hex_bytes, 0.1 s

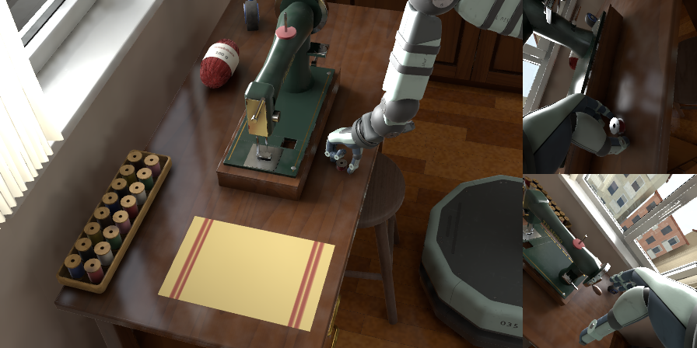R 190 753 1282, 0 100 0, -96 0 30, 81, tips 13 -10 103, 18 89 104, 3 90 105, -11 90 102. L 114 1096 1033, -14 98 -15, 68 -1 -73, 23, tips 13 -14 105, 13 -64 105, 5 -37 62, -8 -34 56. Camera 1109, -4 73 68, 100 6 0

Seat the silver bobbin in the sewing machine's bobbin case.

8008008008008008000008008008008008008008008008008008008007F88017F6800800800C238007CE800800825800800800800800800800
